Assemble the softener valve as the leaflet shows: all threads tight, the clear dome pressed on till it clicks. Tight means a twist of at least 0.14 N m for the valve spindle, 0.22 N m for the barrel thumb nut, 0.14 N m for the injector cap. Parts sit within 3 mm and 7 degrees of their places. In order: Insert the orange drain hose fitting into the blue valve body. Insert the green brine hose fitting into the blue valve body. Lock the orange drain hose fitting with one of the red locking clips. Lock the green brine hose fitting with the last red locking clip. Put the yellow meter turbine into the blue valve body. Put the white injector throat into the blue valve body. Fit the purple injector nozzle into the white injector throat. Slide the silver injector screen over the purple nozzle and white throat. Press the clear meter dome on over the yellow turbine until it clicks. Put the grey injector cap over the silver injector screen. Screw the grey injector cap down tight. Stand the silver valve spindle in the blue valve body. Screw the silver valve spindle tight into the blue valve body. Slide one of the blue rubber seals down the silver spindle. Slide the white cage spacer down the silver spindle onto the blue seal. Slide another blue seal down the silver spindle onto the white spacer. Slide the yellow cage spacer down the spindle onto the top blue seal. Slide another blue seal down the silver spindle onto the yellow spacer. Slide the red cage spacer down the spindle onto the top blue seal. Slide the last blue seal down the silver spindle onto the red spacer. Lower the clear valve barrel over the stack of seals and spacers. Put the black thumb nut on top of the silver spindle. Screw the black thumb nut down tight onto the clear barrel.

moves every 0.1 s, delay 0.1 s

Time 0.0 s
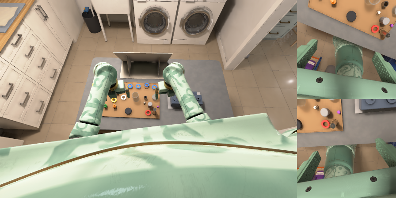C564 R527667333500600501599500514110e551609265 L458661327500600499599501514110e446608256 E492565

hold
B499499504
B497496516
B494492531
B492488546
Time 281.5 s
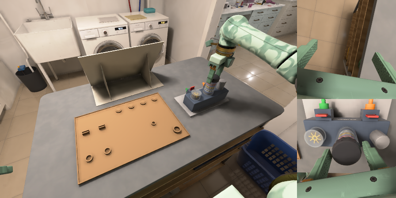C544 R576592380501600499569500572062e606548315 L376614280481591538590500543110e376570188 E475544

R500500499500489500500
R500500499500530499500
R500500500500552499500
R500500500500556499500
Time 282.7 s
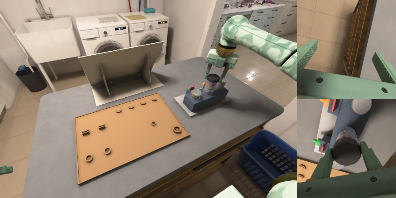C544 R576592380499600500581500442053e607545315 L376614281481591538590500543110e376570188 E475544

R501500499499555498500
R500500499499552498500
R500500500498533499500
R500500500498512499500
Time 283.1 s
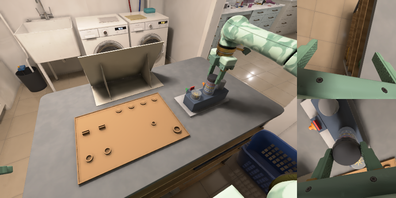C544 R576592380500600500516500401053e607543314 L376614281481591538590500543110e376570188 E475544

hold
R500500500499500500500
hold
hold
R500500500499477500515
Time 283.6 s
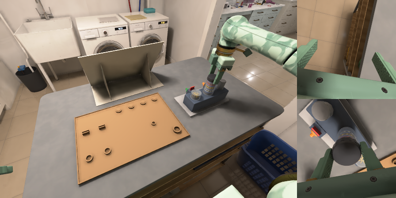C544 R576592380501600500505500400053e607543314 L377614281481591538590500543110e376570188 E475544

R500500500499455500509
R500500500499445500500
R500499499499444501500
R500499499499445501500
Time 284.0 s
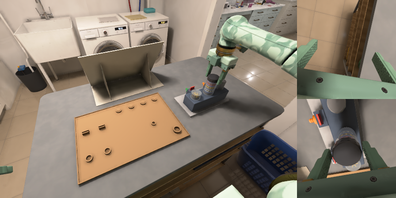C544 R576593380501600500553499415062e607544314 L377614280481591538590500543110e376570188 E475544

R500499499500445501500
R500500500500445501500
R501500500500445500500
R500499500500445500500
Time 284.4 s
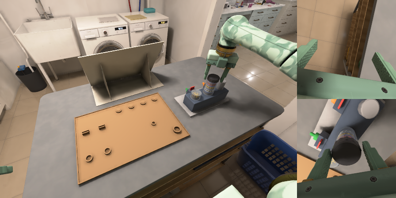C544 R576592380500600499598500480062e606546315 L376614280481591538590500543110e376570188 E475544

R500499499500445500500
R500500499500445501500
R500500499500445501500
R500500500500445500500
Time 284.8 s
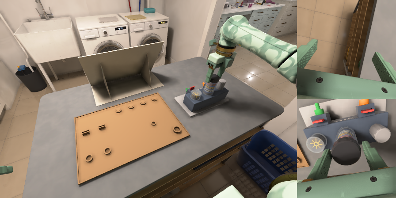C544 R576592380500600499583500556062e606548315 L376614280481591538590500543110e376570188 E475544

R500499500500452500487
R500500500500489500500
R500500500500530500500
R500500500500551499500
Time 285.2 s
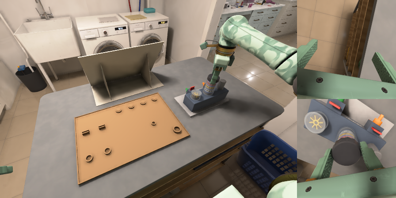C544 R576592380501600499540500592053e606549315 L377614280481591538590500543110e377570188 E475544

R500500500500555499500
R501500500500555499500
R501500500500555499500
R501500500500555499500
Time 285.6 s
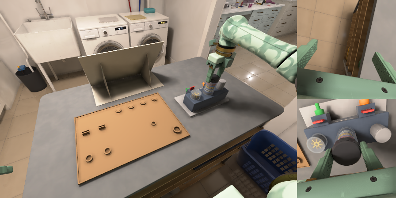C544 R576593380500600499592500538053e606547315 L376614281481591538590500543110e376570188 E475544

R501500500500553499500
R500500500500544498500
R500500500500535498500
R500499500500529499500
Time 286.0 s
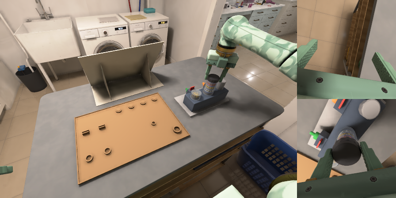C544 R576593380500600499594500466053e606546315 L376614281481591538590500543110e376570188 E475544

R500499500500528499500
R500499500500529499500
R500499500500529499500e500493501
R500499500499529499500
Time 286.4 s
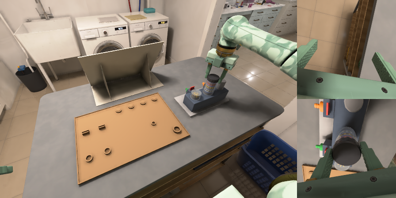C544 R576593380500600499572500430053e607545315 L376614281481591538590500543110e376570188 E475544

R500499500499527499500
R500499500499517499500
R500499500500507499500
hold
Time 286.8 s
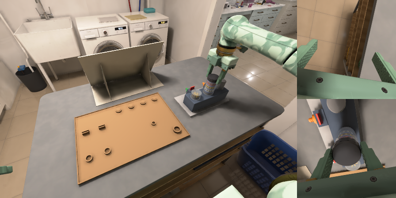C544 R576592380500600499544499410054e607543314 L377614280481591538590500543110e376570188 E475544

hold
R500499500500501500515
hold
hold
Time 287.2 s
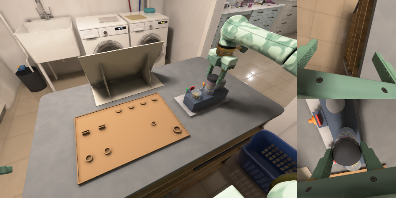C544 R576592380500600499543499410061e607543314 L376614280481591538590500543110e376570188 E475544

hold
R500500499
hold
R500499500
R500492500
R500482499
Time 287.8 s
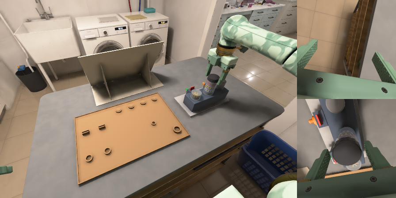C544 R576592380501600499542499409068e607543314 L377614280481591538590500543110e376570188 E475544

R499470496500498500500
R498462490499494500500
R495468473499484500500
R492479457499474501512
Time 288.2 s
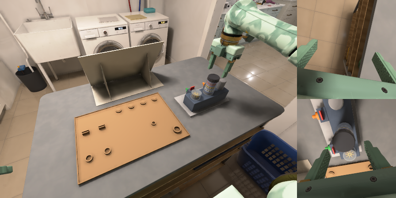C544 R576579377501600499548499412068e607539314 L377614280481591538590500543110e376570188 E475544

R492488446500468501500
R491493443499466501500
R492497447499468500500
R493499455498472500500
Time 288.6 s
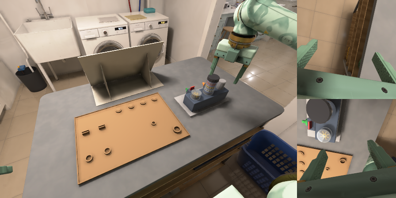C544 R572575355501600500582499442080e617538304 L377614280481591538590500543110e376570188 E475544

R494499467498480501500
R496499479498488501500
R498500489499494501500
hold
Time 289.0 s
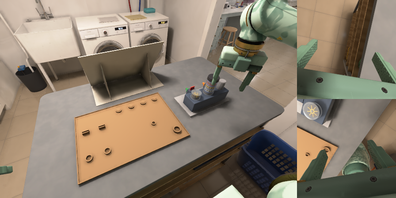C544 R571574344501600500594499465080e622538297 L377614280481591538590500543110e376570188 E475544

hold
hold
hold
hold
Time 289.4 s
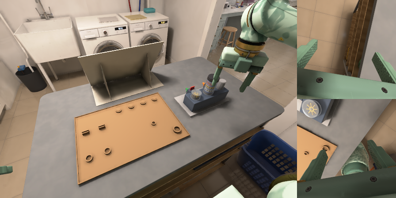C544 R571575343500600499594499466080e623538296 L377614280481591538590500543110e376570188 E475544

hold
hold
hold
hold
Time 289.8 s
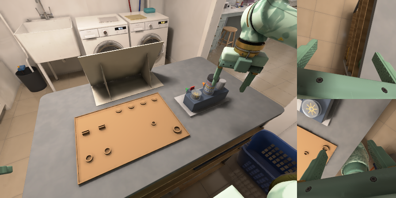C544 R571575343500600499594499465080e623538296 L377614280481591538590500543110e376570188 E475544

done
